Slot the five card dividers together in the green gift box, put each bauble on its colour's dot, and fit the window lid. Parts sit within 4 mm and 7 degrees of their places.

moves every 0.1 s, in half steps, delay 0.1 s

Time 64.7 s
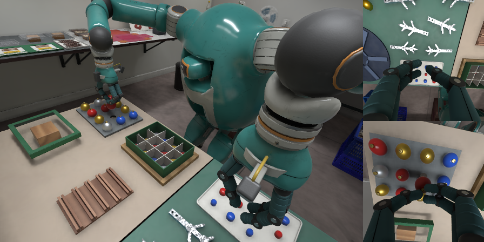C536 R439597411500600500586500449000t500490630i512509631m488506630e420524481 L532568290501600500426501567007t500513646i512488647m488488646e604506310

R500490500
R504478498
R517478488500510500500e502484481
R536486475500520500500
R559492462500532500500
R576496452500540500500
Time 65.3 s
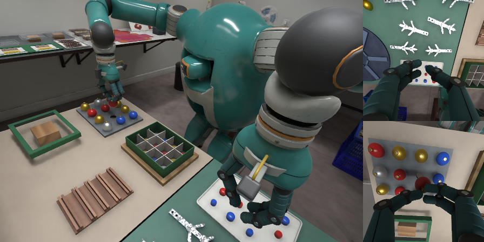C536 R443593408500600500582500443000t500490630i512509631m488506630e420521478 L532568290501600500426501567007t500513646i512488647m488488646e604506310

R585498447500544500500
R588500446502546501500e514504402
R588500446500546500500e522502401
R588500446500546500500e528504403
R587498445500548500500e535504404
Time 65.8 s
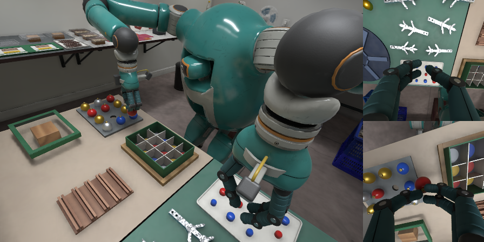C536 R465593394499600501554501416000t500490630i512509631m488506630e422523454 L532568290501600500426501567007t500513646i512488647m488488646e604506310

R587500445500548500500e541506406
R587500445500548500500e548506411
R588498446500546500500e554504413
R588498446500546500500e560502417
R585500447500546500500e562504424
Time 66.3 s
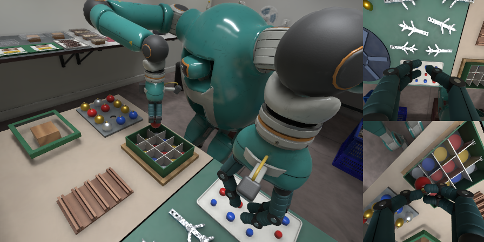C536 R488592380499600502513502401000t500490630i512509631m488506630e434524428 L532568290501600500426501567007t500513646i512488647m488488646e604506310

R585498447500546500500e567502431
R582502451500544500500e567506438
R566506459500536500500e558504453
R546514472500526500500
R524520485
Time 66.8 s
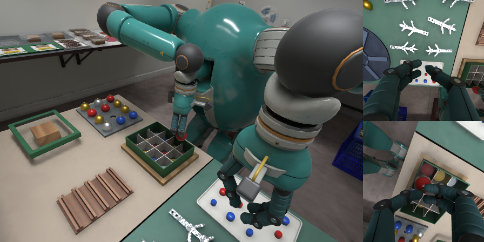C536 R510593366499600503474503403000t500490630i512509631m488506630e452525410 L533568290501600500426501567007t500513646i512488647m488488646e604506310

R506526495498504499500
R500516500
hold
R500500500
hold
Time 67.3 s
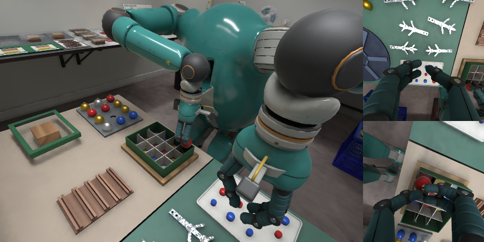C536 R513597364500600503468503405000t500490630i512509631m488506630e455528408 L532568290501600500426501567007t500513646i512488647m488488646e604506310

hold
R495504496
R492510494
R494520495
R498528499
R502532501
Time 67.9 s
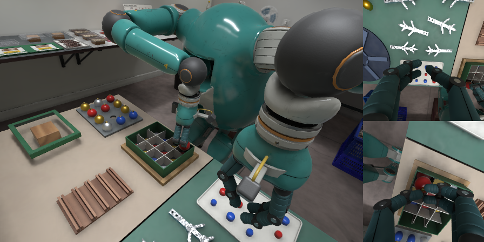C536 R512600364500600503468503405000t500490630i512509631m488506630e455529408 L532568290501600500426501567007t500513646i512488647m488488646e604506310

R502530501
R500518500t500502499i500496497
hold
R500500500
hold
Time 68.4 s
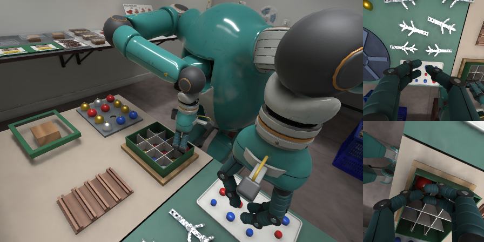C536 R512605364500600503468503405001t500490630i512509631m488506630e455533408 L532568290501600500426501567007t500513646i512488647m488488646e604506310

Rt500501499i500497499
Ri500499500
Rt500499500i500501500m500501500
Rt500498500i500503500m500503500
Rt500496500i500504500m500504500
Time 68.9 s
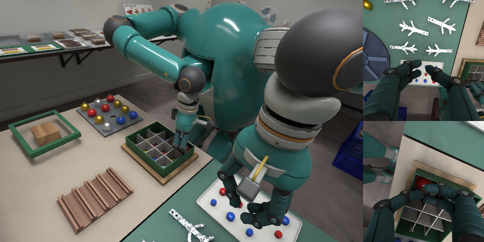C536 R512605364500600503468503405001t500490630i512509631m488506630e455533408 L532568290501600500426501567007t500513646i512488647m488488646e604506310

Rt500495500i500505500m500507500
Ri500503500m500506501
hold
hold
hold
R500498500
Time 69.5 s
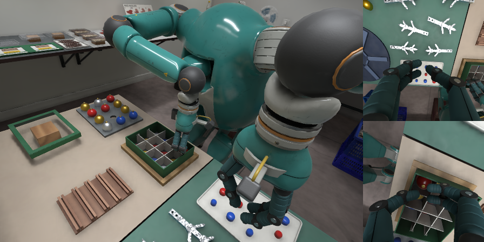C536 R512605364500600503468503405012t500484630i512514631m488514631e455533408 L532568290501600500426501567007t500513646i512488647m488488646e604506310

R500486500
R496474502500498500500
R482470507500490500500
R465476513500482500500
R440486523500468500500
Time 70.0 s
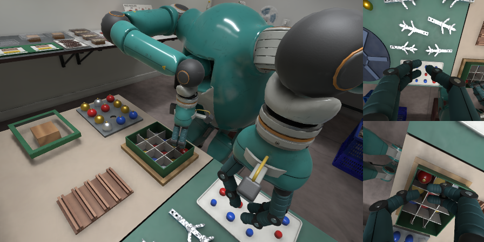C536 R510600365500600503473502404012t500484630i512514631m488514631e453530409 L533568290501600500426501567007t500513646i512488647m488488646e604506310

R417496533500454500500
R405502539500448500500e432488564
R403502539498446499500
R401500538498444499500
R400500540500444500500
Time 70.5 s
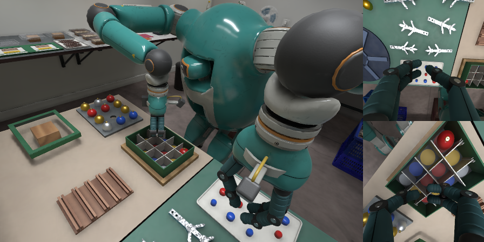C536 R487599374499600501516501401012t500484630i512514631m488514631e438527424 L532568290501600500426501567007t500513646i512488647m488488646e604506310

R401502541500444500500
R401502541500446500500
R401502541500446500500
R401500538500444500500
R404500538500444500500e477488573
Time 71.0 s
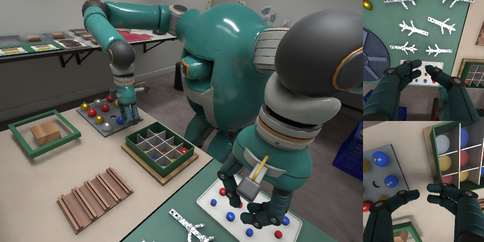C536 R460599385500600500562500422012t500484630i512514631m488514631e425527446 L532568290501600500426501567007t500513646i512488647m488488646e604506310

R409502537500448500500e482488567
R430512530500460500500
R456524519500474500500
R477528508500488500500
R493532502
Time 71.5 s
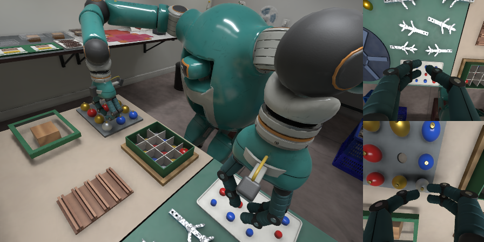C536 R442602392500600500586500449012t500484630i512514631m488514631e420526462 L532568290501600500426501567007t500513646i512488647m488488646e604506310

R501526498
R501516498
R500506500
hold
hold
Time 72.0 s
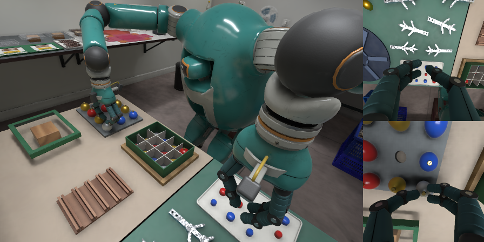C536 R441607392500600500586500449012t500484630i512514631m488514631e420529461 L532568290501600500426501567007t500513646i512488647m488488646e604506310

R502504501t500506500i500495500m500495500
R502508501
R502508501t500506500i500495500m500495500
Rt500505500i500494500m500495500
Ri500494500m500498500
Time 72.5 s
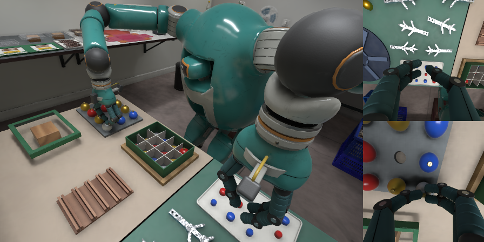C536 R442608392500600500586500449002t500490630i512509631m488510631e420530461 L532568290501600500426501567007t500513646i512488647m488488646e604506310

Rt500500499i500499499m500498499
Rt500500498m500498498
hold
Rt500503499i500499500m500496499
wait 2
R500500500
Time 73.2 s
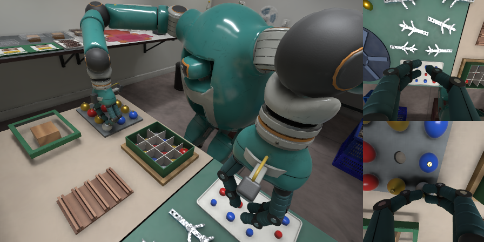C536 R442608392500600500586500449001t500490630i512506630m488509631e420530461 L533568290501600500426501567007t500513646i512488647m488488646e604506310

R500492500
R500480500
R498462499
R498454499
R501458498500498500500
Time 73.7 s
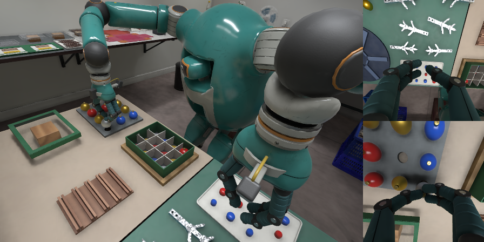C536 R441602392500600500586500449000t500490630i512506630m488509632e420528462 L532568290501600500426501567007t500513646i512488647m488488646e604506310

R500470500
R500484500
hold
R500500500
hold
R500498500
R500486500
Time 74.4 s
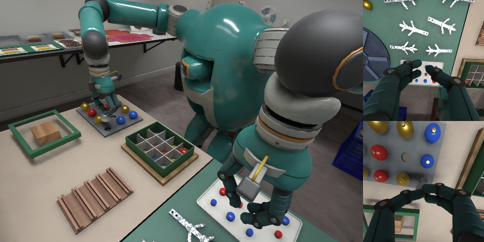C536 R442597392500600500586500450000t500490630i512506630m488509632e420524463 L532568290501600500426501567007t500513646i512488647m488488646e604506310

R504476495e502480497
R520476483500492500500
R540482467502480501500
R562492451502470501500
R577496438500464500500
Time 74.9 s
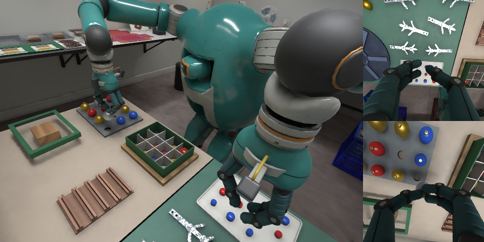C536 R447592388500600501591500458000t500490630i512505630m488509632e421521458 L532568290501600500426501567007t500513646i512488647m488488646e604506310

R583500433500462500500
R583500433499462502500e540502407
R586500432499460502500e546498409
R586498432500460500500
R586500432500460500500
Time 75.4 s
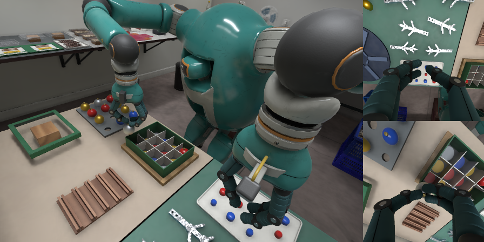C536 R470592370499600501600501493000t500490630i512505630m488509632e430522435 L532568290501600500426501567007t500513646i512488647m488488646e604506310

R585500434500460500500
R584500435500462503500
R581500436499464502500
R569504445500468500500e567502445
R551510459500474500500
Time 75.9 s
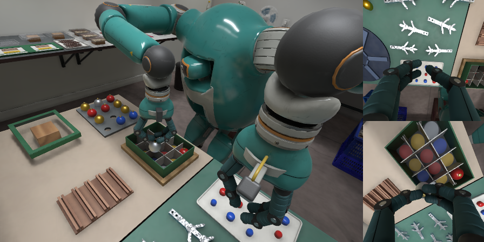C536 R492592352497600501596502528000t500490630i512505630m488509632e448525413 L532568290501600500426501567007t500513646i512488647m488488646e604506310

R528520476
R510526493498496499500
R501518498
hold
hold
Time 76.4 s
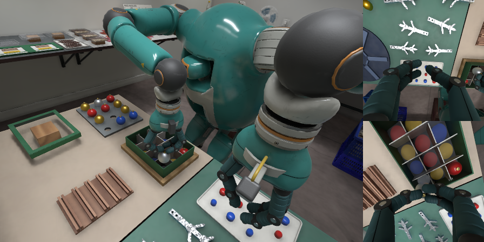C536 R497596348498600501593502537000t500490630i512505630m488509632e456528407 L532568290501600500426501567007t500513646i512488647m488488646e604506310

hold
R499512502
R499522502
R500528500
R500526500
R500528500
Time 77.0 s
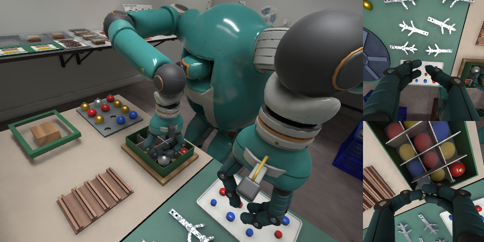C536 R497600348498600501593502537000t500490630i512505630m488509632e456530407 L532568290501600500426501567007t500513646i512488647m488488646e604506310

R500526500m500495497
hold
R500504500
R500500500
hold
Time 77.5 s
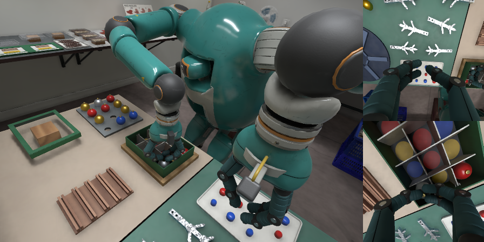C536 R497605348498600501593502536000t500490630i512505630m488509631e456533407 L532568290501600500426501567007t500513646i512488647m488488646e604506310

Rt500502499m500497498
Rt500501500m500499500
Rt500499500i500501500m500501500
Rt500498500i500503500m500503500
Rt500496500i500504500m500504500
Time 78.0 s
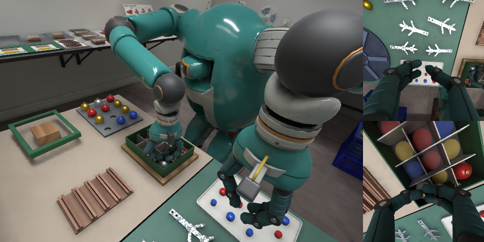C536 R497605348498600501593502536001t500490630i512506630m488509632e456533407 L532568290501600500426501567007t500513646i512488647m488488646e604506310

Rt500495499i500508500m500505499
hold
hold
hold
hold
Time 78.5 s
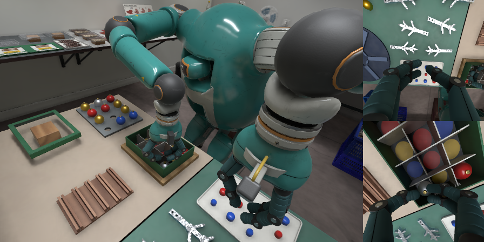C536 R497605348498600501593502536012t500485629i512514630m488515631e456533407 L532568290501600500426501567007t500513646i512488647m488488646e604506310

R500498500
R500486500
R498472503
R485470516500504500500
R469476531500510500500e464476525
R450486550500516500500e443480542
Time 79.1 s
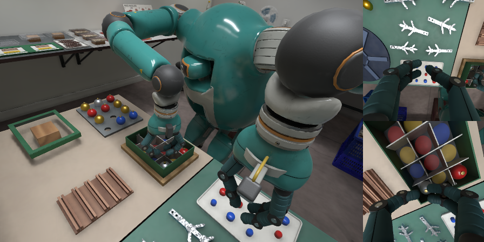C536 R495600350497600501594502535013t500485629i512514630m488515631e454530409 L533568290501600500426501567007t500513646i512488647m488488646e604506310

R436496565500520500500e431486558
R426502575500524500500
R424498578500524500500
R425502579501524498500
R424502578501524498500
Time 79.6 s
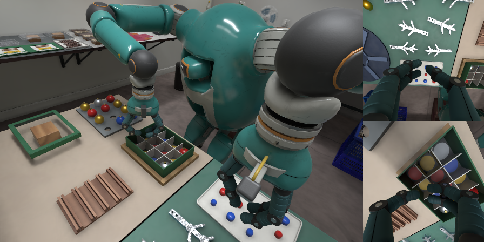C536 R477599369498600500599502515013t500485629i512514630m488515631e437527425 L532568290501600500426501567007t500513646i512488647m488488646e604506310

R424500578501526498500e450488590
R424500578500526500500e457484593
R425500576500524500500
R425502579501524498500
R425500579501524498500
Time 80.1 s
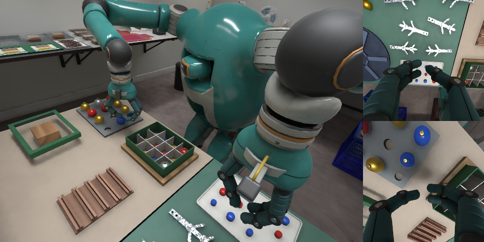C536 R457599389499600500600501492013t500485629i512514630m488515631e423524451 L532568290501600500426501567007t500513646i512488647m488488646e604506310

R424500578502524501500
R424500578502524501500e491484598
R424500578500524500500e499482594
R424500578501524498500
R424500578501524498500
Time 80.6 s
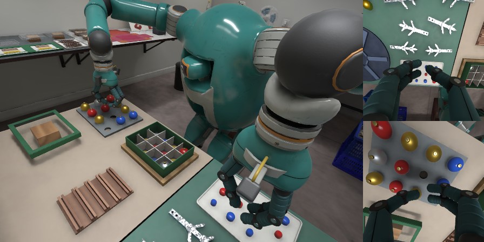C536 R437599410500600500595500470013t500485629i512514630m488515631e420522478 L532568290501600500426501567007t500513646i512488647m488488646e604506310

R425500576500524500500
R430502573500524500500
R443512559500520500500
R459522544502514501500
R478530523
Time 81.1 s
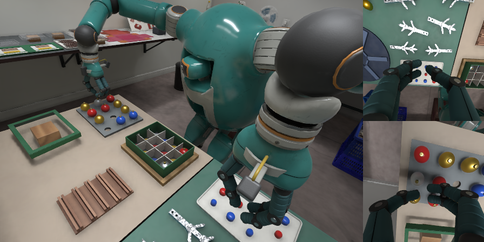C536 R419601429501600499587499451013t500485629i512514630m488515631e423520499 L532568290501600500426501567007t500513646i512488647m488488646e604506310

R492532507
R501526498500500500500e498504493
R501516498
hold
R502504501
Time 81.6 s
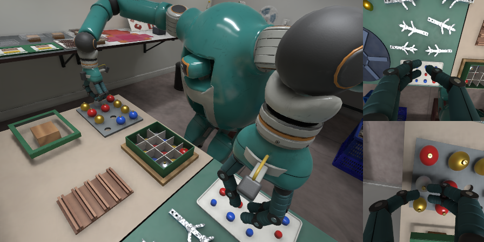C536 R417607431500600500586500449013t500485629i512514630m488515631e424521500 L532568290501600500426501567007t500513646i512488647m488488646e604505310

hold
hold
R500504497t500505500i500496500m500496500
R500506497t500506500i500495500m500495500
R500506497m500495500
Rt500504500i500495500m500495500
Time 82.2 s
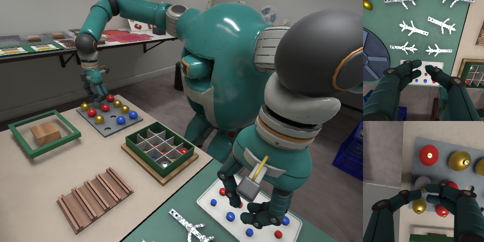C536 R417608430500600500586500449005t500489629i512511630m488511631e423522500 L532568290501600500426501567007t500513646i512488647m488488646e604505310

Rt500503500i500495500m500495500
Rt500498500i500501500m500495500
Rt500500499i500499499m500500499
Rt500501498i500498498m500501499
Rt500503499i500497499m500500499
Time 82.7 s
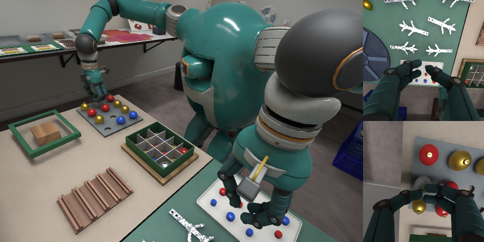C536 R417608430500600500586500449001t500490629i512509630m488506630e423522499 L532568290501600500426501567007t500513646i512488647m488488646e604505310

hold
hold
R500498500
R500490500
R500478500
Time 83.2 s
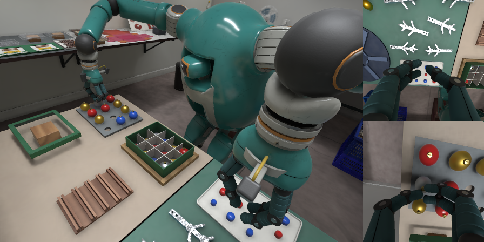C536 R417608430500600500586500449000t500490630i512509631m488506629e423522499 L532568290501600500426501567007t500513646i512488647m488488646e604505310

R500462500
R500454500
R500460500
R500470500
R500484500
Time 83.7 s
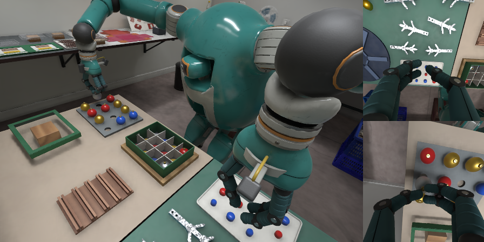C536 R417598430500600500586500449000t500490630i512509631m488506629e424518501 L532568290501600500426501567007t500513646i512488647m488488646e604505310

hold
hold
R500488497
R504476495
R522476484
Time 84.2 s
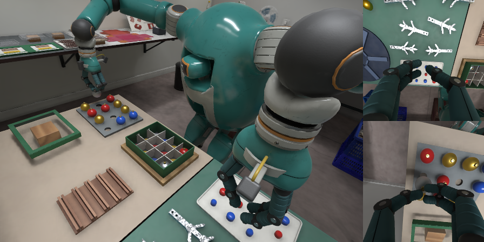C536 R417595430500600500586500449000t500490630i512509631m488506629e425517502 L532568290501600500426501567007t500513646i512488647m488488646e604505310

R545484471499498502500
R568492456e488496456
R583496447500498503500
R589500442500498503500
R590498440498498503500
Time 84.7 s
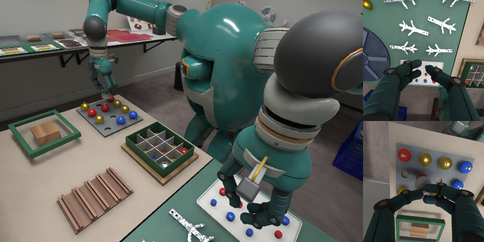C536 R433592420498600500587502451000t500490630i512509631m488506629e422516494 L532568290501600500426501567007t500513646i512488647m488488646e604506310

R592500442
R593500440499496502500e494502405
R593500440499496502500
R592498442499498502500
R592498442499498502500
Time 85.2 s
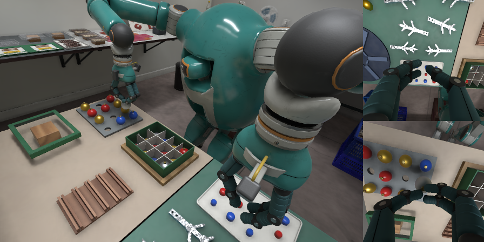C536 R458592404496600499588504453000t500490630i512509631m488506629e420518469 L532568290501600500426501567007t500513646i512488647m488488646e604506310

R590500440499498502500
R589500442499498502500
R587500445499496502500e542502399
R573504453498496503500e544500413
R558512463e537506435
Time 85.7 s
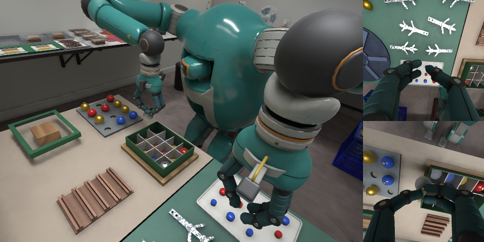C536 R481592389493600499589506455000t500490630i512509631m488506629e428520440 L532568290501600500426501567007t500513646i512488647m488488646e604506310

R533520480
R512526494
R502520501
hold
hold
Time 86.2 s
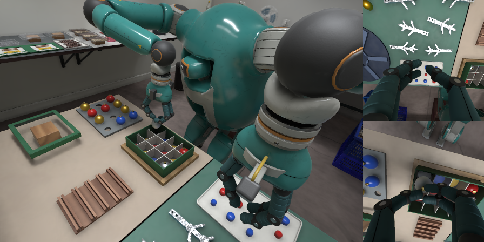C536 R487597385492600498589506455000t500490630i512509631m488506629e433523430 L532568290501600500426501567007t500513646i512488647m488488646e604506310

hold
R499510502501500498500
R499522502500500497500
R499528502500500497500
R500528500
R500526500
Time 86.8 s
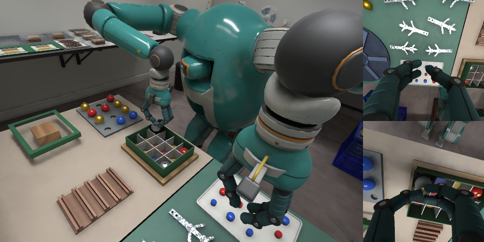C536 R487601385494600498589505455000t500490630i512509631m488506629e433526431 L532568290501600500426501567007t500513646i512488647m488488646e604506310

R500524500
R500516500
hold
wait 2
Rt500501499i500498499
Rt500499500i500499500
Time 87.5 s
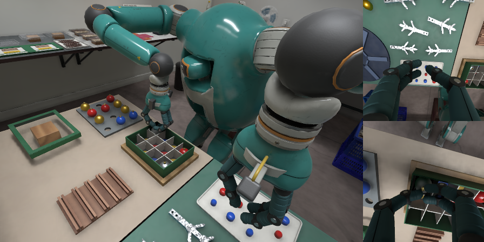C536 R487605385494600498589505455000t500490630i512509631m488506629e433529430 L532568290501600500426501567007t500513646i512488647m488488646e604506310

Rt500498500i500502500m500502500
Rt500497500i500503500m500503500
Rt500495500i500506500m500507500
Ri500504500m500506501
Rm500505501
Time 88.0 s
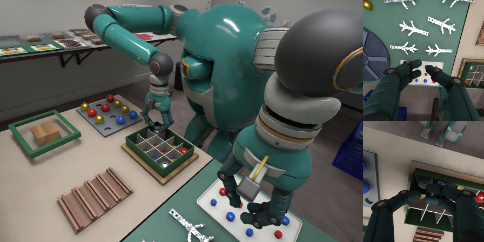C536 R487605385494600498589505455008t500486630i512513631m488510629e433529430 L532568290501600500426501567007t500513646i512488647m488488646e604506310

Rm500503501
hold
hold
R500492500
R500480500
R490470503
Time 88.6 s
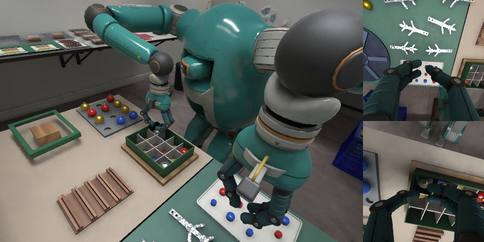C536 R487604385494600498589504455012t500485630i512514631m488514630e433529430 L532568290501600500426501567007t500513646i512488647m488488646e604506310

R477468508
R455476513501502498500
R432490524
R414500530501502498500
R405502533501502498500e466488585
